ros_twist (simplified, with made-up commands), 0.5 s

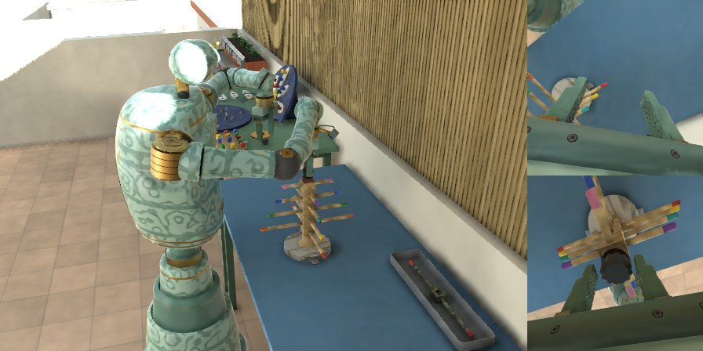R 440 80 318, 0 -2 -100, 14 -99 2, 48. L 287 317 353, 0 0 -100, 49 87 0, 70. Base. Camera 376 -1483 1058, -5 90 -44, 100 4 -3

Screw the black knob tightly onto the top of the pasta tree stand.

right_twist: {linear: {x: 0.000, y: 0.002, z: 0.000}, angular: {x: 0.00, y: 0.05, z: 2.02}}
right_gripper: {position: 0.048}
left_twist: {linear: {x: 0.000, y: 0.000, z: 0.000}, angular: {x: 0.00, y: 0.00, z: 0.00}}
left_gripper: {position: 0.070}
cmd_vel: {linear: {x: 0.000, y: 0.000}, angular: {z: 0.000}}
